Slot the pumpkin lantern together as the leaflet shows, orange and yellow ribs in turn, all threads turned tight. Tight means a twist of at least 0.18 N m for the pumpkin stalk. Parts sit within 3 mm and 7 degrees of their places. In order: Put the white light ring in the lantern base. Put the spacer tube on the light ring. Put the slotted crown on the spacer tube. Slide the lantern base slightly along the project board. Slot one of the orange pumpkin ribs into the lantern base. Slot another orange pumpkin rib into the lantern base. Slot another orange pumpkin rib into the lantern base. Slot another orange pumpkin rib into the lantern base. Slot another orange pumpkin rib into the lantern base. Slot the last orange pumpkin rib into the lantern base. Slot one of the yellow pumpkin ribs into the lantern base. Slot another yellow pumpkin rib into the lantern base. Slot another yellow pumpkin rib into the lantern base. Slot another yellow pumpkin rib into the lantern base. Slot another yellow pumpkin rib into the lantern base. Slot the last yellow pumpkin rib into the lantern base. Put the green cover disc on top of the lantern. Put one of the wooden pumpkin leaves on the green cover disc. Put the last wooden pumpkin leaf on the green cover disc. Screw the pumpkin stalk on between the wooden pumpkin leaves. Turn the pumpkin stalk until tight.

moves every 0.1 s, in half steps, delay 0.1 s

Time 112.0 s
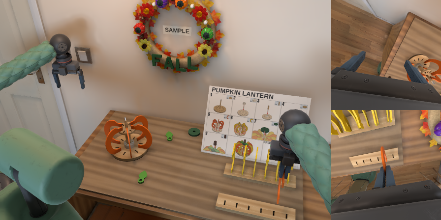C535 R587705444500600500596500472004e594662319 L381693581500600500598500483110e279679519

R396458572501490502500e497444596
R397460573501490502500e494446602
R397466573501492502500e489448606
R397470576501490502500e484450612
R397472576501490502500e480454613
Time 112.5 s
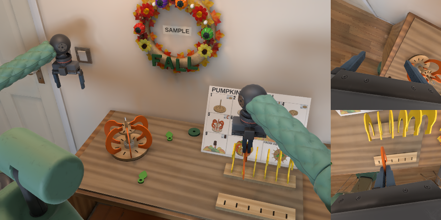C535 R559695465500600500598500480004e593647343 L381693582500600500598500482110e279679519

R397476576500490500500e475458617
R397480579502488499500e469462622
R400486579501488502500e465468620
R398486578501488502500e459472619
R398486578501488502500e455476620
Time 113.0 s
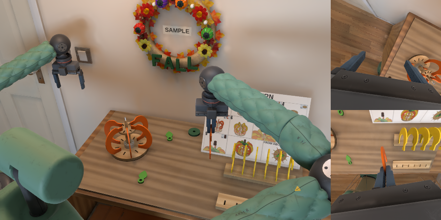C535 R531689487500600499600500491004e585634372 L381693582500600500598500482110e279679519

R397484579503488500500e447476621
R395482580503490500500e442478620
R397484579500490500500e436486619
R397484579500490500500e431490616
R400484577501490502500e427494611
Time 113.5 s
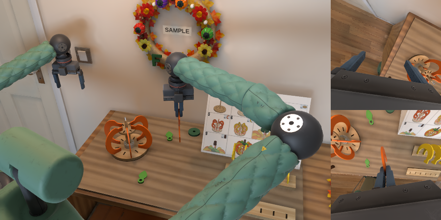C535 R503686509500600499600500501004e570627402 L381693582500600500598500482110e279679519

R400482577503488500500e422496608
R400484577503488500500e418500606
R398486578501490502500e411506606
R400488577501490502500e408510600
R398492578503490500500e403516600
